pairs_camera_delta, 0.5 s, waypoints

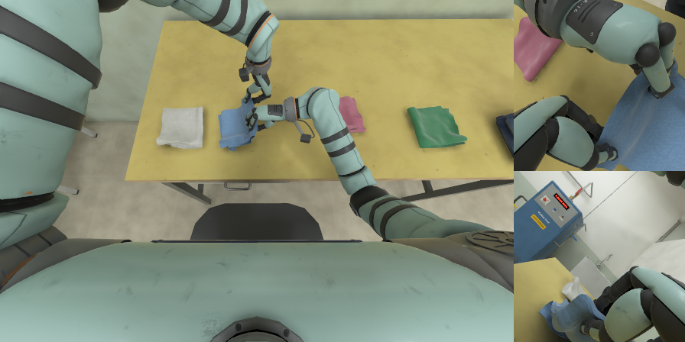R -21 -130 516, -58 26 77, -82 -19 -55, 0, tips 13 23 103, 17 35 103, 4 35 104. L -22 -220 546, -58 26 77, -81 -19 -55, 0, tips 13 -27 105, 18 -39 105, 3 -39 105. Base. Head 0 63. Camera 1325, 0 -32 -95

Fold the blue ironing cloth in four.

R: position x=+44 y=+11 z=+32 rotation rx=-0.1 ry=-4.9 rz=+1.7 thumb thumb_x=+3 thumb_y=+31 thumb_z=-14 index index_x=-3 index_y=-17 index_z=-12 middle middle_x=+1 middle_y=-8 middle_z=-6 | L: position x=+44 y=+10 z=+33 rotation rx=+0.3 ry=-0.2 rz=+0.0 thumb thumb_x=+4 thumb_y=-37 thumb_z=-19 index index_x=-4 index_y=+22 index_z=-13 middle middle_x=+1 middle_y=+11 middle_z=-7 | base forward=+0 left=+0 turn_left=+0.0 | head pan=+0.0 tilt=-0.1
